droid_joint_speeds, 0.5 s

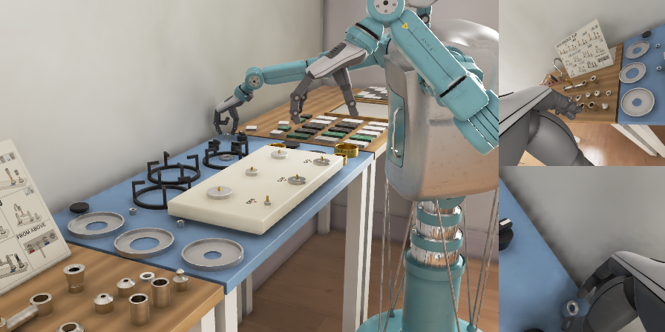R joints 69 54 -64 55 66 -45 15, 633 -514 26, 0 -1 -100, 98 -21 0, 18, tips 15 23 124, 15 69 125, 6 43 74. L joints 13 81 42 115 79 -104 29, 389 488 341, 0 0 -100, -97 -25 0, 96, tips 15 12 123, 21 -106 124, 4 -106 125. Torso joints 264. Base. Camera 518 1619 628, 1 -95 -33, -100 -1 -2

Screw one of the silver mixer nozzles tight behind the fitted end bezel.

[-0.03, -0.03, 0.00, -0.05, 0.00, 0.04, -0.02, 0.81, 0.000, 0.000, 0.000, 0.000, 0.000, 0.000, 0.000, 0.000, 0.000, 0.00, 0.00, 0.00, 0.00, 0.00, 0.00, 0.00, 0.00, 0.000, 0.000, 0.000, 0.000, 0.000, 0.000, 0.000, 0.000, 0.000, 0.000, 0.000, 0.000, 0.000]
